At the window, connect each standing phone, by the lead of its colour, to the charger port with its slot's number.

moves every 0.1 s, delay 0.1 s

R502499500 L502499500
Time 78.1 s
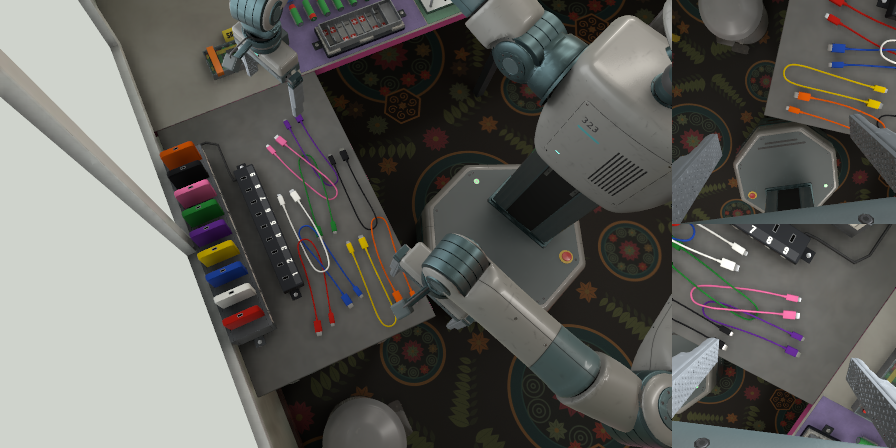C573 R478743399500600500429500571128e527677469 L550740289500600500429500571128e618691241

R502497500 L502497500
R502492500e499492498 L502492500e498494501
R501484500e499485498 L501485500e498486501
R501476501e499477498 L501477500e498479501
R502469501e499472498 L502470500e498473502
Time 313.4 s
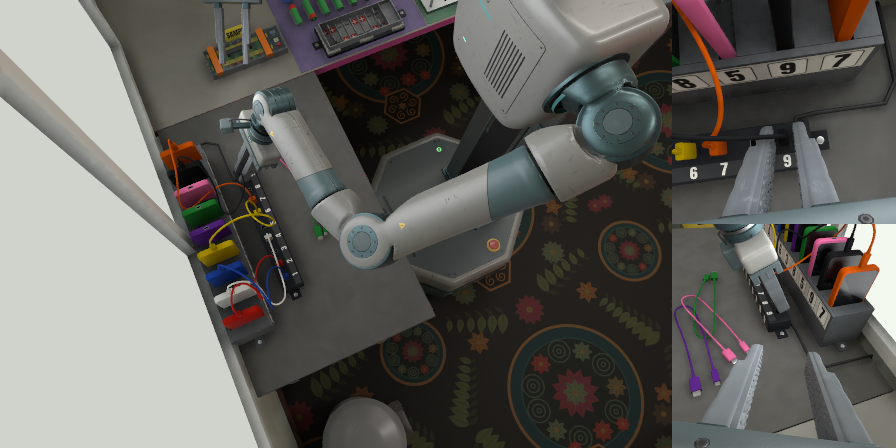C573 R453759428497557418400500503043e509684538 L453791372460590483461500592019e527728313

R503499498501499500500 L503497500
R507502494505496500500 L507489502
R511506489510492501497 L514481505500500500503e496493497
R515509485514488501500 L527477511
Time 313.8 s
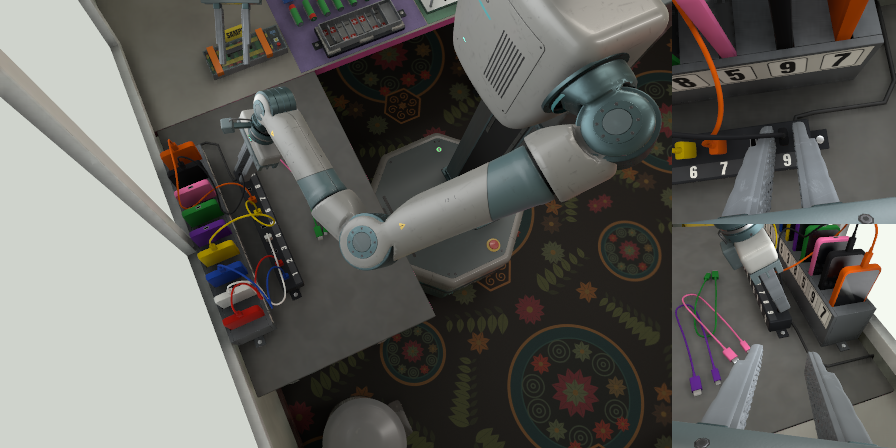C573 R454760427500559420400500501043e508685537 L454790373460590483461500592019e527727312

R516511484516486502500 L541479517500501500506
R517511484518485502500e472503477 L553483521500502500500
R517512484518485503497 L558487520500505500504
R517511484518485504500 L552492513499510501500
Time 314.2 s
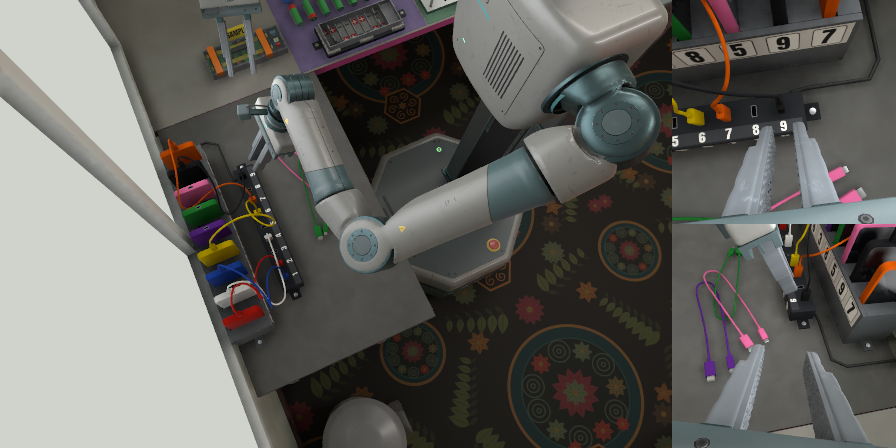C573 R459764422510573432401500485037e499686531 L467783378459590484462499592021e529729310

R516511484518485505500 L542496503499516502496e510502478
R516511484517485506500 L529499494499520503500e511495468
R515510483517485506496 L521501488499522503500
R515510484517485507500 L516502486499523503500
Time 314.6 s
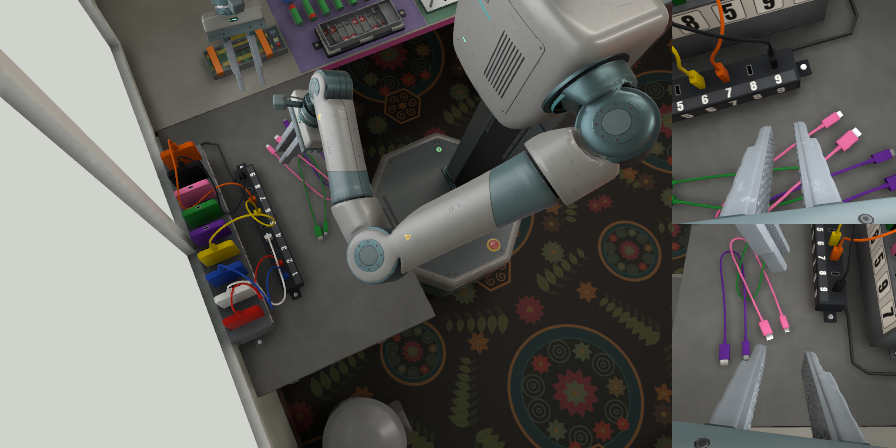C573 R463768417516585451405500468033e489687521 L480782379454589491479499598021e532729301

R515510484517485508500 L514502485499524503496
R514509485516485509500 L513501485500524504500
R514509484516485509496 L513501485500524504497
R513509484515485510500 L513501486501523504500e521486458
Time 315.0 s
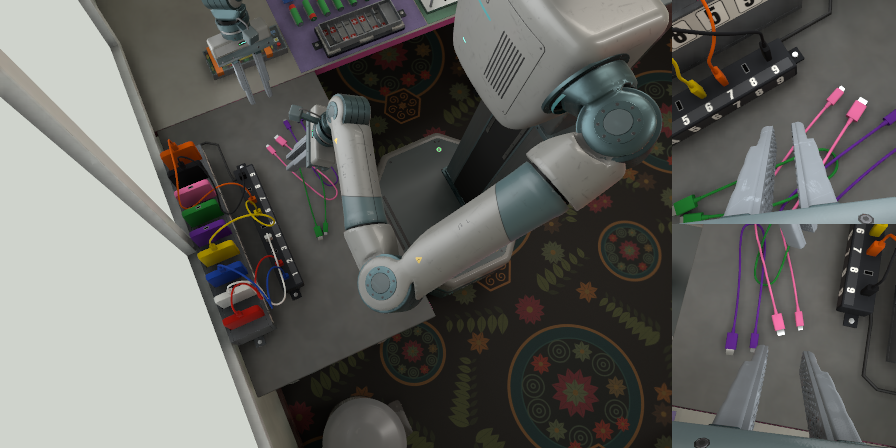C573 R467771412516594469411500454033e482688512 L484783375451587502503500600017e536726291

R512509483515485510500 L514501486501523504500
R512511484514485511500 L514501485501523504500
R511515484513485511497 L514501486501524504496
R510527486511487510500e483511455 L514502486502524503500
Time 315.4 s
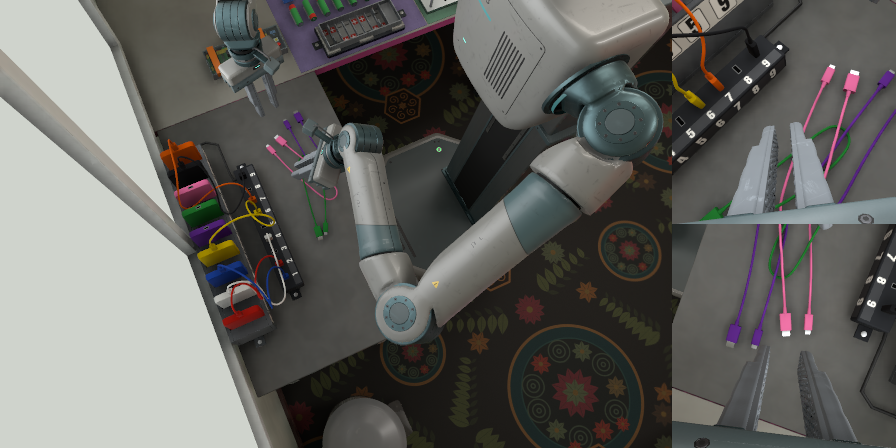C573 R471774406509599488421500439029e473689497 L488783370449584516530500595014e543722277

R508538489509490508500e488518461 L515501486502523503500
R505541494e494521472 L515501485502523503500
R503536497e498519484 L515501486502523503500
R502523500 L516501486503524503500
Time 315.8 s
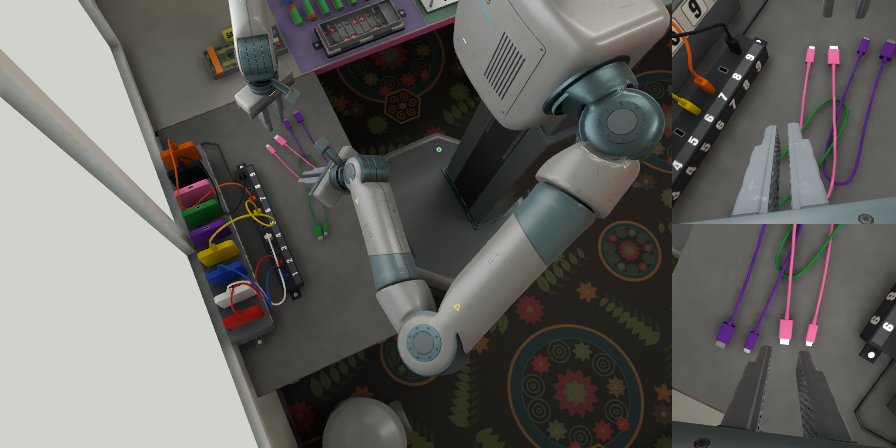C573 R473787402501600500429500429026e468695483 L493784364453582533557500582009e553714262

L516501486503524503491
L516501486503523503500e512464478
L516502486503523503500
L517506486503523502500
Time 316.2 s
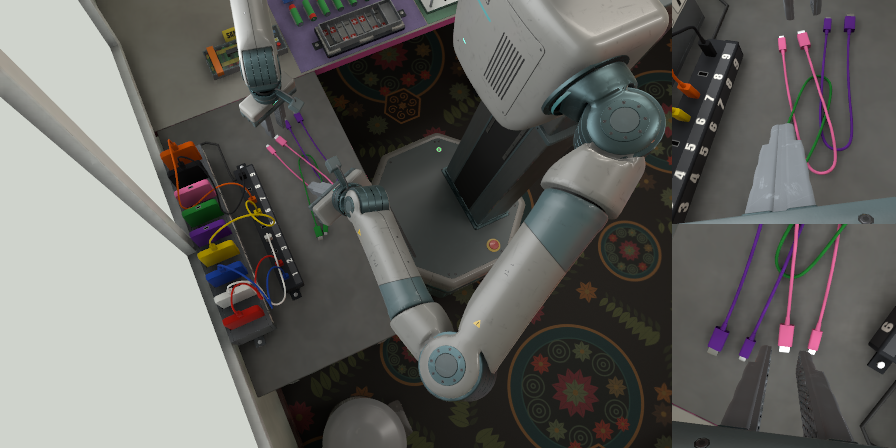C573 R474791402500600500430500429026e468697483 L498785360461579547577500563000e558703254

L516510486503522502500
L511517489503516501500
L506522493502509501500
L503518497
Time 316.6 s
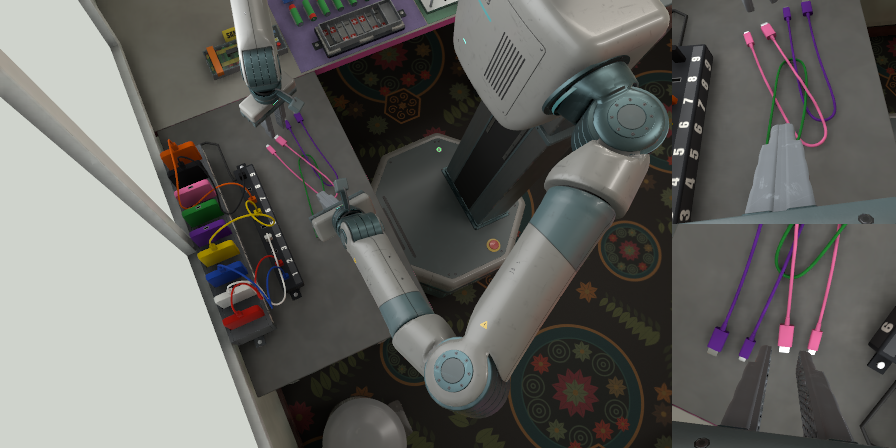C573 R474791402500600500430500429026e468697483 L502789355472576558590500544000e556693253

hold
hold
hold
hold
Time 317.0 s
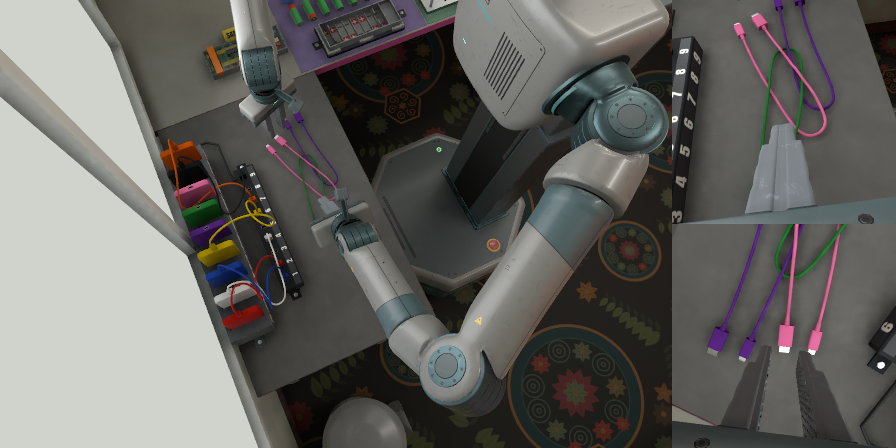C573 R474791402500600500430500429026e468697483 L502793355472576559591500542000e556695253

hold
hold
R500499500
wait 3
R501509500500499501500
R501519500500497501500
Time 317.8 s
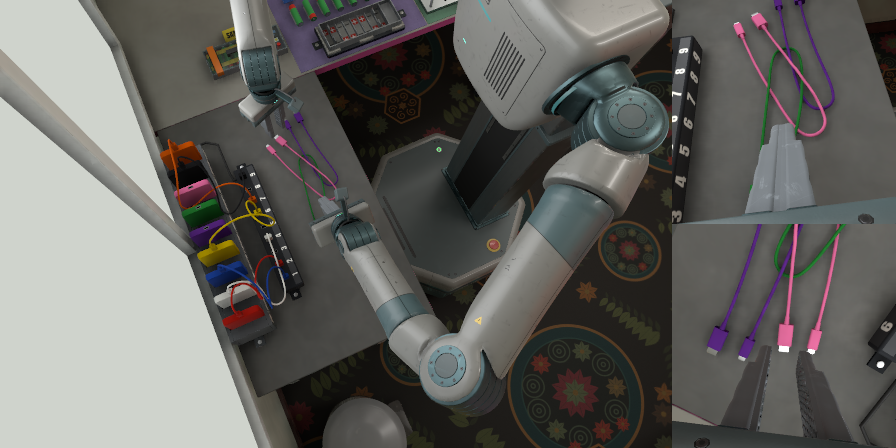C573 R473791402500600500430500429026e468697483 L502793355473576559590500543000e556695253

R501528500
R500529500500497500500
R501525500
R501518500
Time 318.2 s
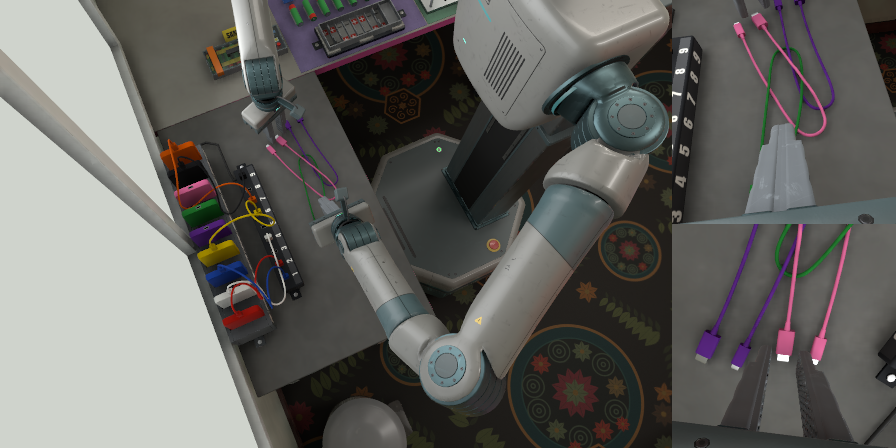C573 R473801402500600500432500427026e469702481 L502793355473576559590500543000e556695253

hold
hold
hold
R501500500500500500474
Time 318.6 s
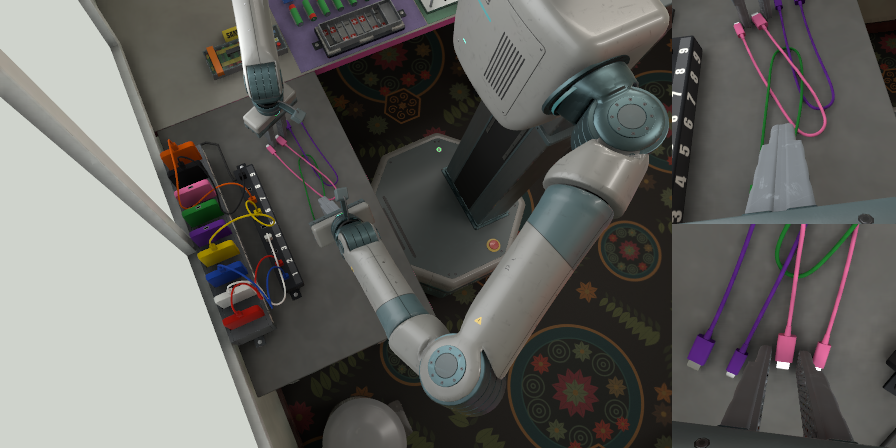C573 R473804402500600500432500426026e469703480 L502793355472576559590500543000e556695253

hold
hold
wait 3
L501511501
L501522501
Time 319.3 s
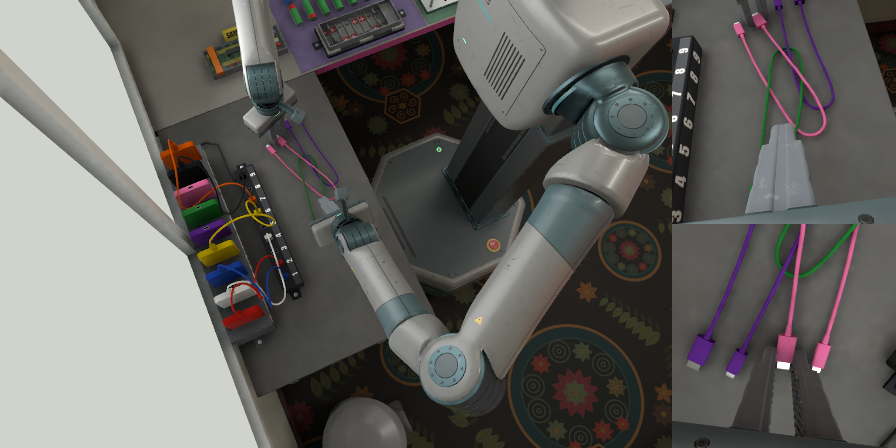C573 R473804402500600500432500426016e469703480 L502793355472576559590500543000e556695253

L502526501
L502522500
hold
L502506500
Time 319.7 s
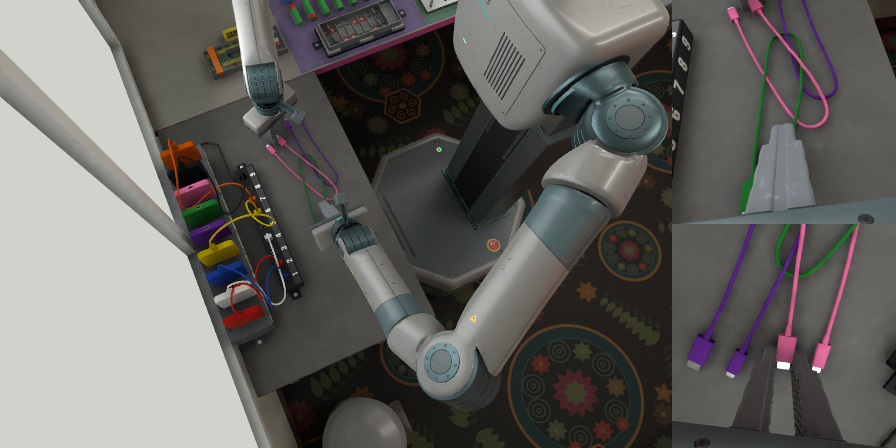C573 R473804402500600500432500426016e469703480 L503801355473576559591500543000e556700255

L501501500499500500500
hold
hold
hold
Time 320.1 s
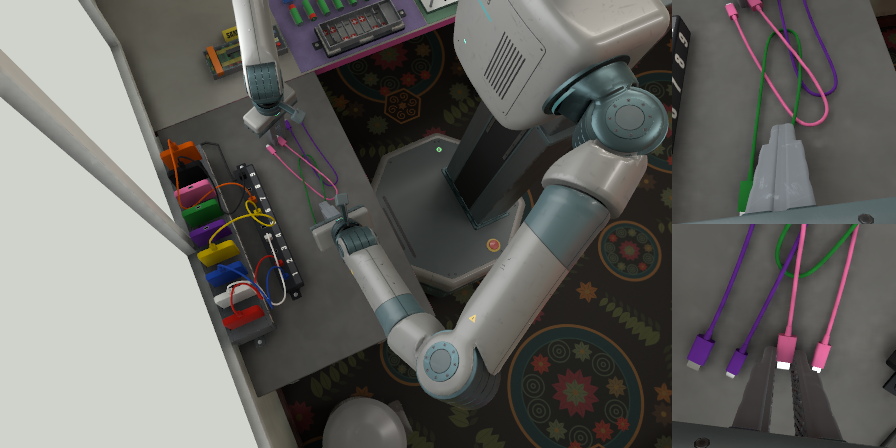C573 R473804402500600500432500426016e469704480 L503801355473576558591500542000e556701255

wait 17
L501499499500500500510
L503490495500500500508
L506480491500500500509
L507469490499496500500
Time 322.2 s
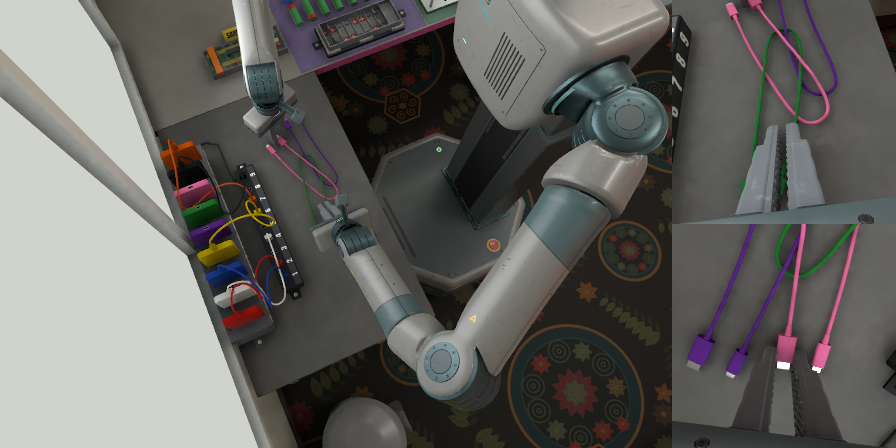C573 R473804402500600500432500426016e469703480 L503799353473577558591500543014e556698254

L508464491498491499508
L506464496496486498500
L504467500495482497507
L503470503495479496500
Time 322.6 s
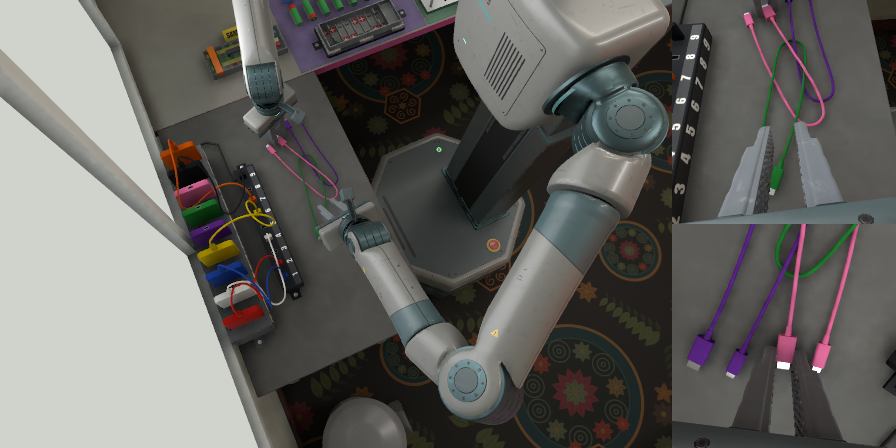C573 R473804402500600500432500426016e469704480 L505789351468579553586500552029e563698250

L501470503496478497508
L502471503496478496500
L502471504496478496507e486505509
L503471504496478496500e479500512
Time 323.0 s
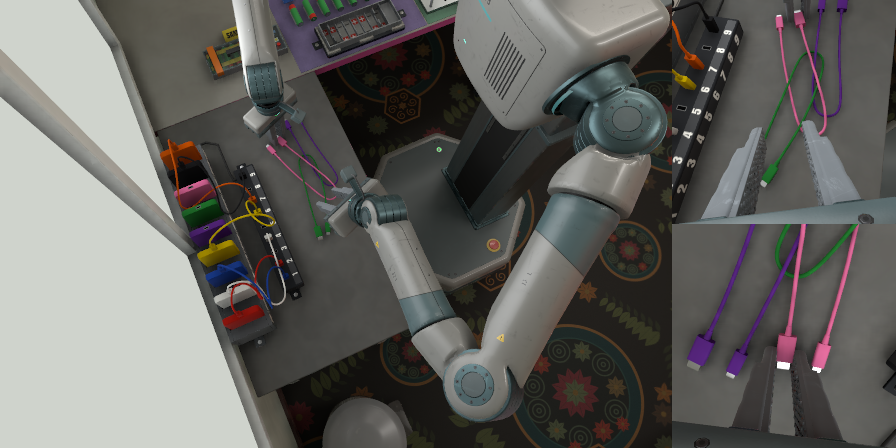C573 R473804402500600500432500426016e469704480 L506778352460583538568500574044e564703250

L503471504496478496507
L504471504497479495500
L504471504497479495508
L504471504497479494500
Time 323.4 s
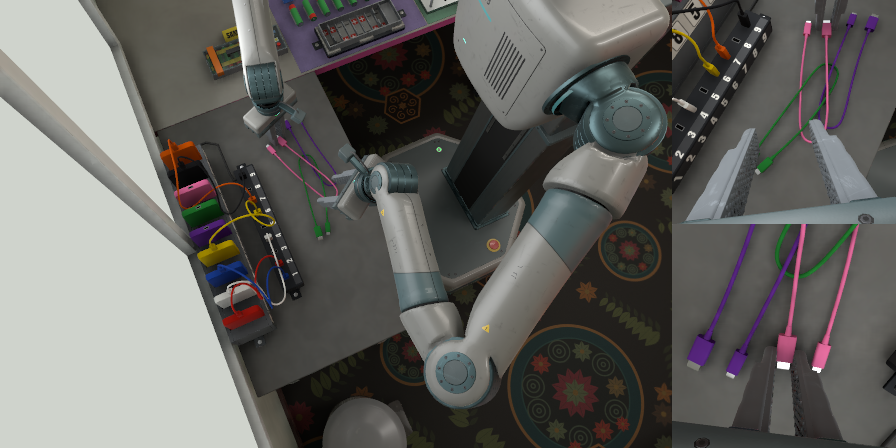C573 R473804402500600500432500426016e469704480 L506770353457586525550500587059e558703254

L505472504497479494505
L504474504498480495500
L504477503498483496500
L503485502499489497500
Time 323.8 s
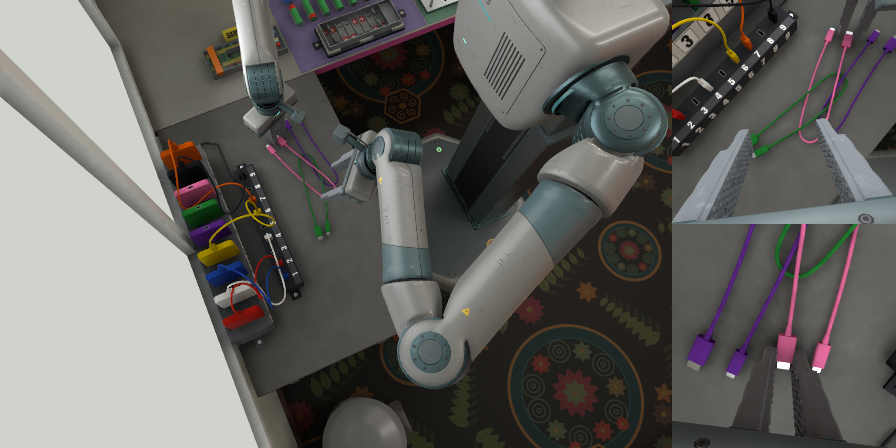C573 R473804402500600500432500426016e469704480 L508760355458590511526500597064e545700263

hold
hold
hold
L501499500
hold
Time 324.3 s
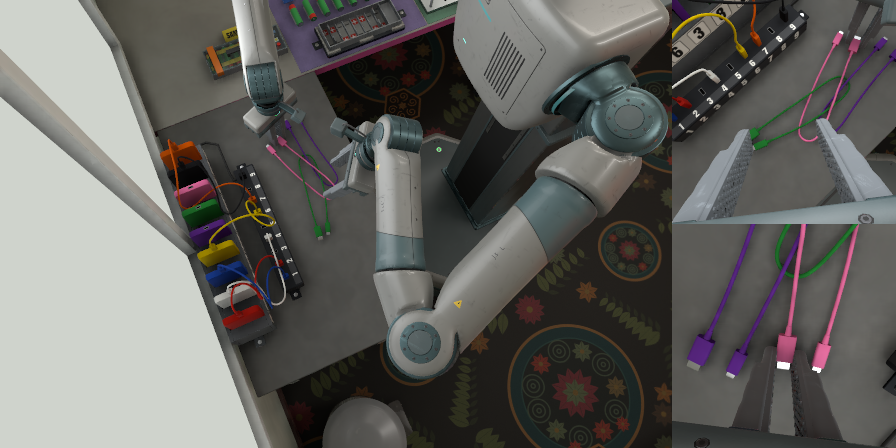C573 R473804402500600500432500426016e469704480 L508758355459591509521500598064e543699265

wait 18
R502493499
R506482496
R512468490498501498500
R521457484495503495500
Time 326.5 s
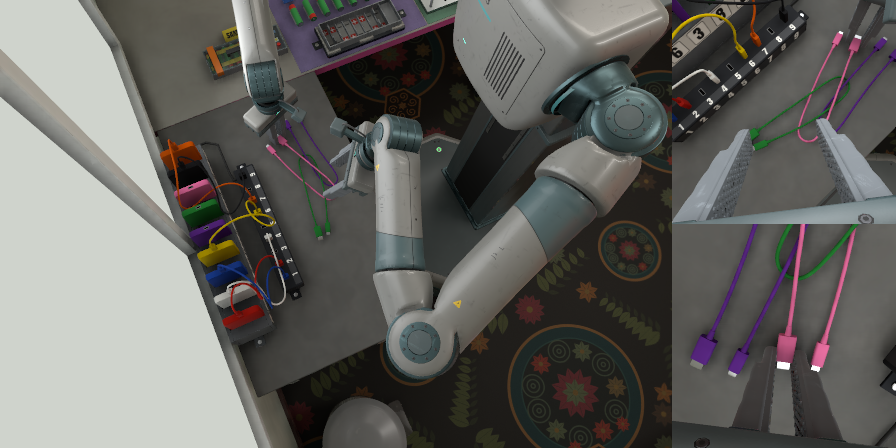C573 R474801401500600500432500426016e469703480 L508758355459591509521500598064e543699265

R528451479492506491500
R534447474488508488500e499482511
R536445471485510485500
R538444470484510484500
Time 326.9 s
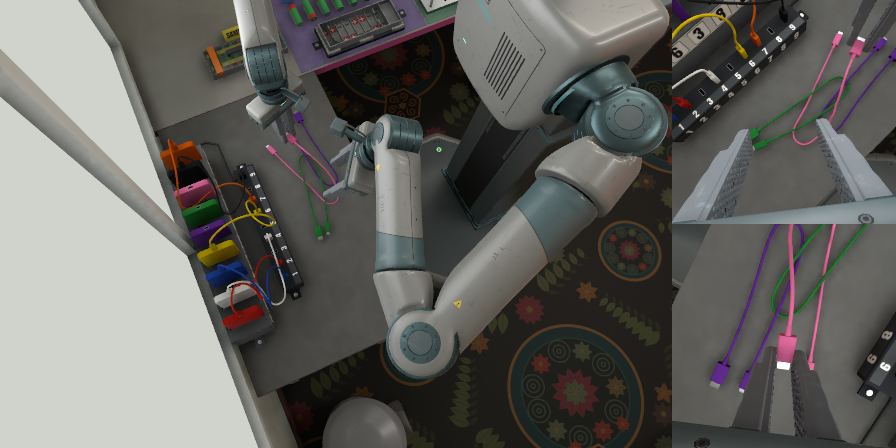C573 R483785394509599490427499431016e469698482 L508758355459591509521500598064e543699265

R536443470483511485500
R533443471482511485500
R527442474482511486500
R521441477481511486500
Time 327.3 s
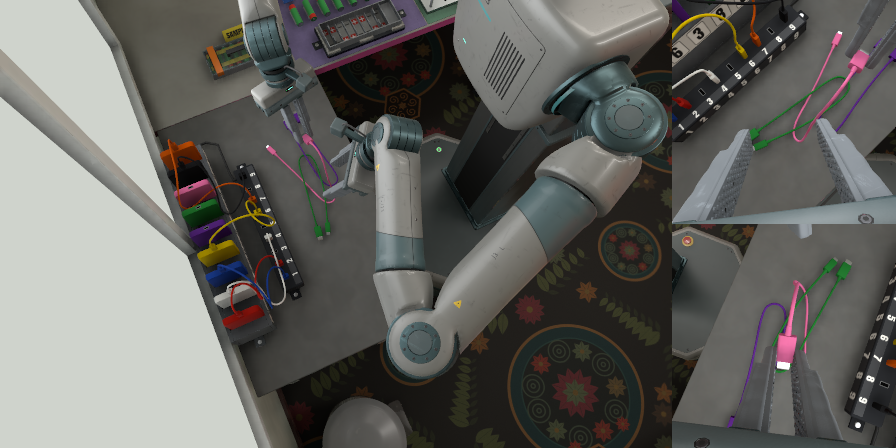C573 R494766384522592468419499441016e470694488 L508758355459591509521500598064e543699265

R514440480481511487500e510489527
R507439483480511488500
R501437486480510489500
R497436487480510489500
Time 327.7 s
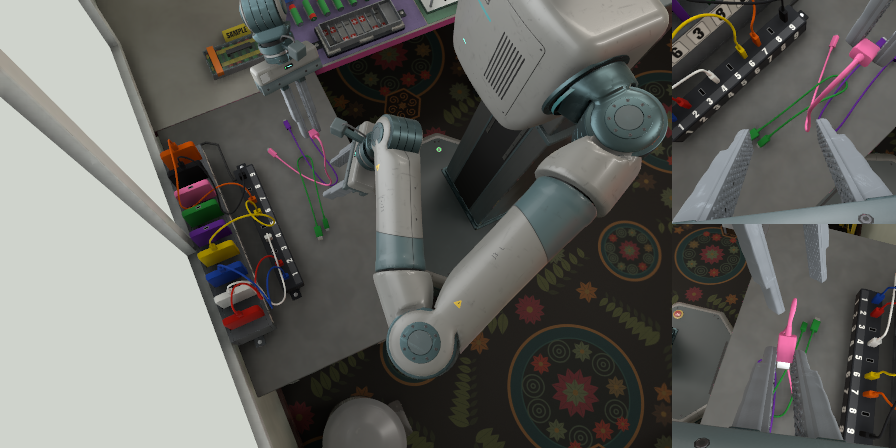C573 R498744377529577443411500454016e475689500 L508758355459591509521500598064e543699265

R495436489481510490500
R496437491484508492500
R497439494488506495500
R500442496e501480505
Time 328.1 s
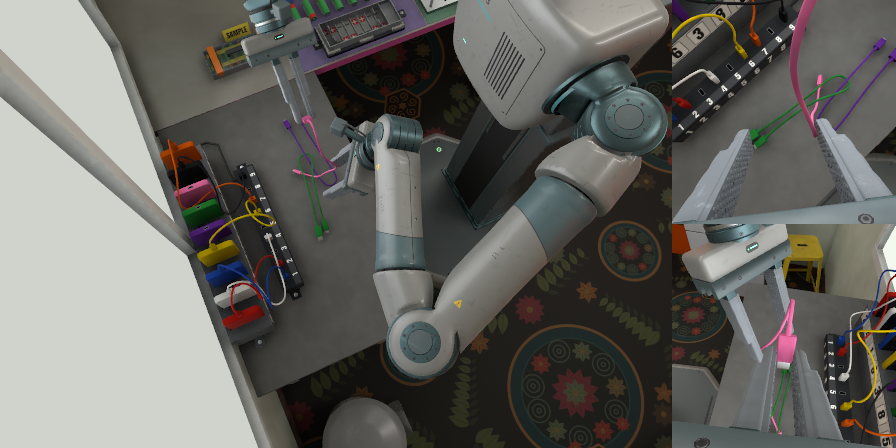C573 R496725374529563428407500462016e478688507 L508758355459591509521500598064e543699265

R501445498
R502448499
R502449499
R502449499
